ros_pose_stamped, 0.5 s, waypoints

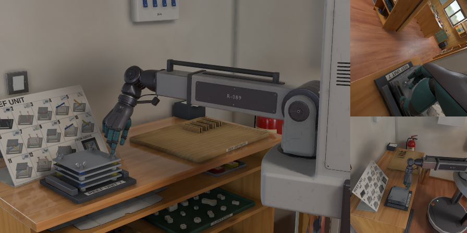R 677 24 132, 22 -15 -96, 0 99 -15, 39, tips 15 27 122, 21 93 122, 6 68 123, -9 31 78, -19 32 70. Base. Camera -170 1301 627, 43 -87 -25, -90 -44 -1
pose: {position: {x: 0.6770, y: 0.0240, z: 0.1322}, orientation: {x: -0.008, y: 0.991, z: -0.077, w: 0.112}}
gripper: {position: 0.0389}
thumb: {thumb_x: 0.0154, thumb_y: 0.0268, thumb_z: 0.1218}
index: {index_x: 0.0211, index_y: 0.0933, index_z: 0.1220}
middle: {middle_x: 0.0062, middle_y: 0.0682, middle_z: 0.1228}
ring: {ring_x: -0.0088, ring_y: 0.0314, ring_z: 0.0780}
little: {little_x: -0.0185, little_y: 0.0324, little_z: 0.0700}
base: {forward: 0.0000, left: 0.0000, turn_left: 0.000}

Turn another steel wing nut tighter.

pose: {position: {x: 0.6743, y: 0.0242, z: 0.1167}, orientation: {x: 0.051, y: 0.990, z: -0.084, w: 0.096}}
thumb: {thumb_x: 0.0153, thumb_y: 0.0267, thumb_z: 0.1218}
index: {index_x: 0.0211, index_y: 0.0935, index_z: 0.1221}
middle: {middle_x: 0.0065, middle_y: 0.0681, middle_z: 0.1225}
ring: {ring_x: -0.0082, ring_y: 0.0310, ring_z: 0.0777}
little: {little_x: -0.0181, little_y: 0.0322, little_z: 0.0700}
base: {forward: 0.0000, left: 0.0001, turn_left: 0.000}
